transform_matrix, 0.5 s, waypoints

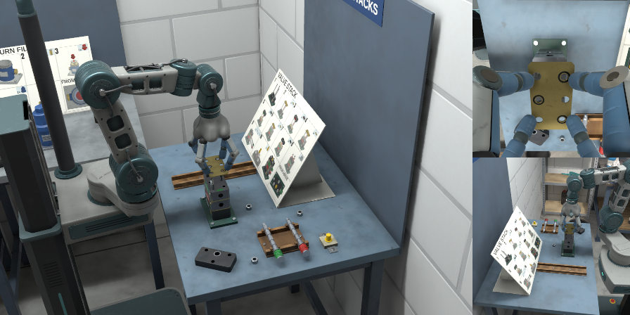R 352 -133 181, 0 0 -100, 65 -76 0, 66, tips 0 -42 157, 43 0 157, 0 43 157, -42 0 157. Base. Camera 3 -1466 1080, 25 80 -54, 94 -33 -5
matrix: 0.757 0.654 0.005 0.352 0.654 -0.757 0.005 -0.133 0.007 0.000 -1.000 0.181; gripper: 0.066; thumb: 0.000 -0.042 0.157; index: 0.043 0.000 0.157; middle: 0.000 0.043 0.157; ring: -0.042 0.000 0.157
base: 0.000 0.000 0.000

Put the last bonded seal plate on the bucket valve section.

matrix: 0.758 0.652 0.002 0.349 0.652 -0.758 0.000 -0.137 0.002 0.001 -1.000 0.178; gripper: 0.051; thumb: 0.000 -0.033 0.155; index: 0.029 0.000 0.154; middle: 0.000 0.028 0.153; ring: -0.028 0.000 0.153
